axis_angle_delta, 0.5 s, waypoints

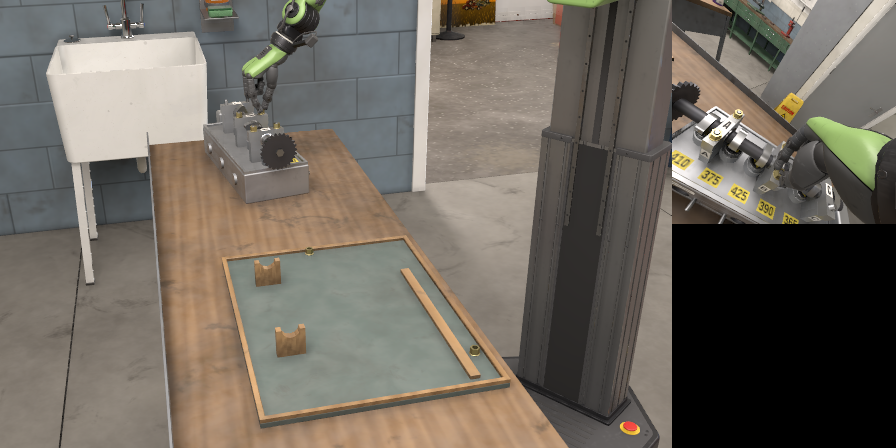R 368 -622 1021, -1 -2 -100, 89 -45 0, 0, tips 7 40 124, 23 55 126, 7 45 70, -11 42 62. Base. Camera 1548 728 1562, -66 -62 -43, -68 73 -1

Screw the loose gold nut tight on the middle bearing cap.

position: 0.0 0.0 0.0; rotation: -0.17 0.04 0.98 0.1; thumb: 1.0 0.5 -0.2; index: -0.6 -0.4 -0.3; middle: 0.0 -0.1 -0.2; ring: 0.0 0.0 0.0
base: 0.0 0.0 0.0
